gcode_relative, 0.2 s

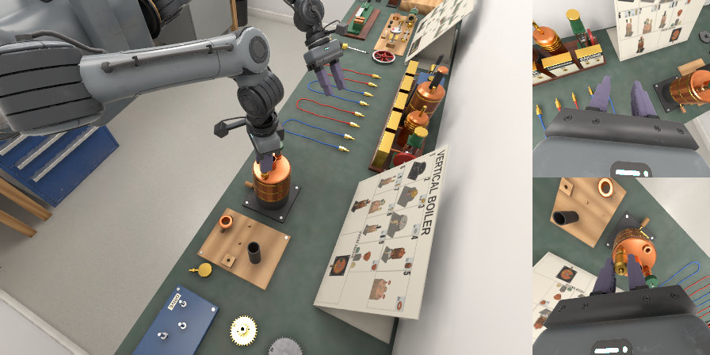R 493 -8 229, 0 0 -100, -73 68 0, 24. L 565 306 257, 61 -35 -71, -50 -87 0, 38. Base. Camera 701 -378 779, -27 50 -82, 89 45 -2

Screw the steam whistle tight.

T1 G91 G1 X0.0 Y0.0 Z0.0 A0.3 B-0.1 C-22.7 S19.1
